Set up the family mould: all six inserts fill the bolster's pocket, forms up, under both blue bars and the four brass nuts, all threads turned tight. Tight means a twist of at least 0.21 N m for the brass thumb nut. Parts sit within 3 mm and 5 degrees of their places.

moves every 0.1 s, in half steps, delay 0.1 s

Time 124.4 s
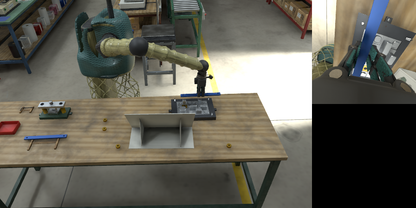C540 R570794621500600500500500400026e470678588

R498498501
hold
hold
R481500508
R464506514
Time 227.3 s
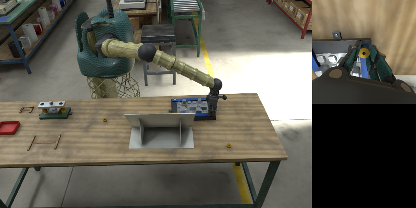C540 R587806585500600501460501409025e482690592

R497498499499612503500
R497498499499610503500
R498498501499610503500
R498498501498610501500
R497498499499610503500
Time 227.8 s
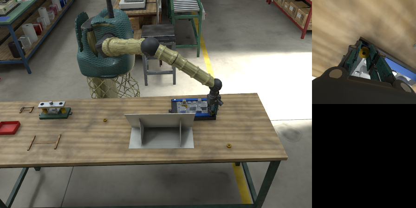C540 R587807585500600501401500486025e486684599

R497498499499608503500
R498498501499610503500
R498498501498608504500
R498498501499608503500
R498498501499608503500
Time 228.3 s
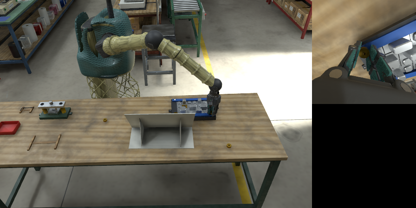C540 R587807585500600501435500576025e492678610

R498498501499610503500e526490543
R498498501499610503500
R498498501499610503500
R498498501499608503500
R498498501499608503500
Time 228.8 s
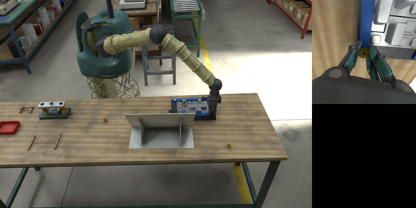C540 R587807585500600501539500592025e500675624

R498498501498608501500
R498498501498608501500
R498498501499608503500
R498498501499608503500
R498498501499608503500
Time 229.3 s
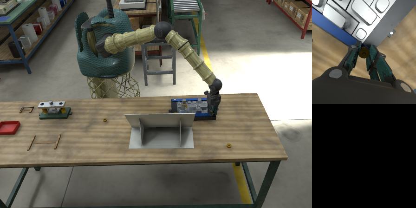C540 R587807585500600501597500526025e506675634

R498498501499606503500
R498498501499606503500
R498498501498606501500
R498498501499606503500
R498498501499608503500
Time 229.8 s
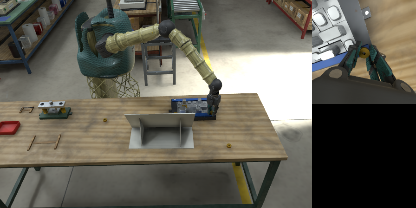C540 R587807585500600501574500433025e512678647

R498498501499608503500
R498498501499606503500
R498498501499606503500
R498498501498608501500
R498498501498606501500
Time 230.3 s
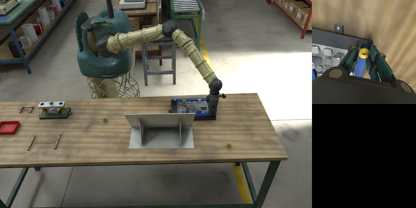C540 R587807585500600501483501402025e517684658

R498498501498598501510
R498498501498564501509
R498498501500516500500
R498502501500460500500
R500502500500416500500
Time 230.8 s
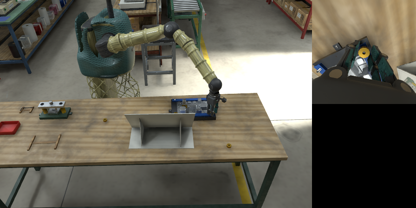C540 R587806585500600500435500424034e520688664

R500500500500396500500e489480472
R500496500500390500500
R500496500500392500500
R500498500500392500500
R500500500500392500500
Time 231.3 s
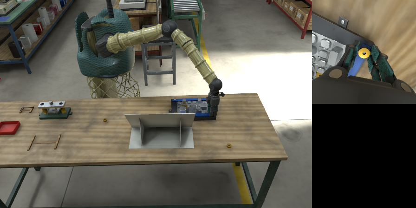C540 R587807585499600500536500407034e516682654

R498498501502392499500
R498498501502394499500
R500498500500394500500
R501498502499392498500
R499498503502392499500
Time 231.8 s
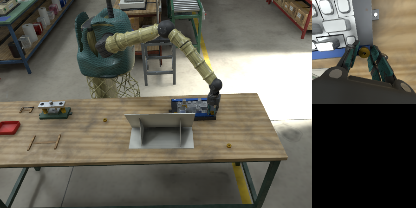C540 R587807584499600500596501471034e511678644

R498498501502394499500
R500498500500394500500
R500500500500392500500
R501498502500392500500
R500498500502392499500
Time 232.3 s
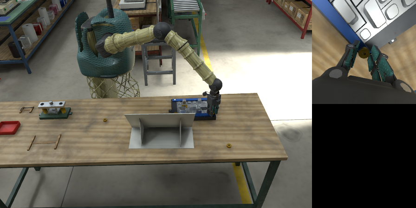C540 R587807585499600500576501565034e505675632

R498498501502394499500
R498500501500392500500
R501498502500392500500
R500498500502392499500
R498498501502394499500
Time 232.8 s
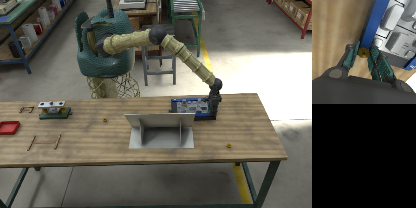C540 R587806585499600500485500599034e498676619

R498500501501394497500
R501500502499394498500
R500500500500392500500
R498498501500392500500
R498498501502394499500
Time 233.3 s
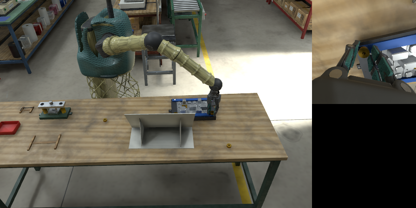C540 R587806585499600500408499540034e491680607

R500498500502394499500
R500498500500394500500
R499500503500392500500
R499500503502392499500
R500500500502394499500
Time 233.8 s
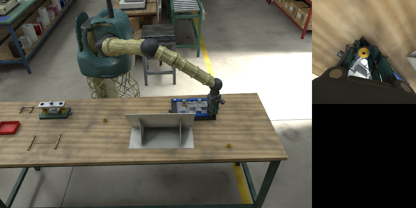C540 R587806585499600500417499444034e486685598

R500498500501394497500e480526470
R498500501499400498466
R498498501500436500500
R501498502500476500500
R496498498
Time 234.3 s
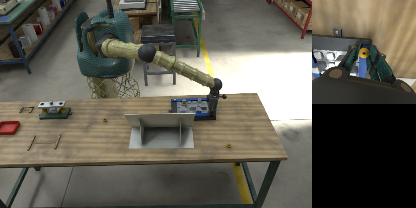C540 R587807585499600500481500402026e482691592

hold
hold
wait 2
R497498499500546500500
R497498499500590500500
R497498499501606502500e513480520
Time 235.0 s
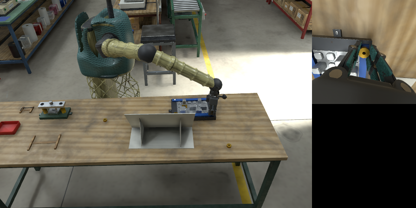C540 R587807585500600500470500405026e482690592

R496498498499606503500
R497498499499608503500
R498498501498608501500
R498498501499608503500
R497498499499608503500
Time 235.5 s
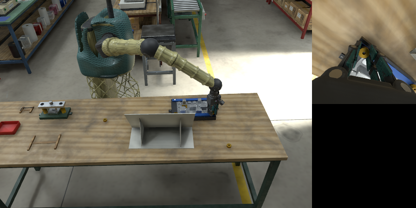C540 R587807585500600501402500481025e487683601

R498498501499608503500
R498498501499608503500e522482538
R498498501499606503500
R498498501499606503500
R498498501500606504500
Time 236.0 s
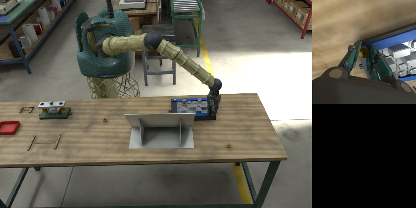C540 R587807585501600500424500565025e491679608

R498498501500606504500
R498498501499604503500
R498498501499604503500
R498498501499606503500
R498498501499606503500
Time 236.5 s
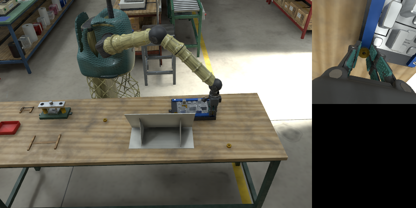C540 R587807585500600500522500597025e500675623

R498498501498604501500
R498498501498602501500
R498498501498584501500
R498498501499566503500
R498498501499556503500
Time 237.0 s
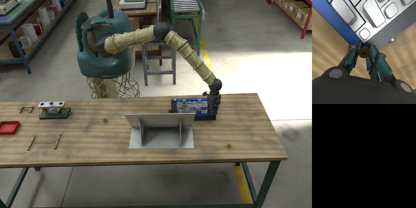C540 R587807585500600500589500545025e506675634

R498498501498554501500
R498498501498554501500
R498498501499556503500
R498498501499554503500
R498498501498554501500
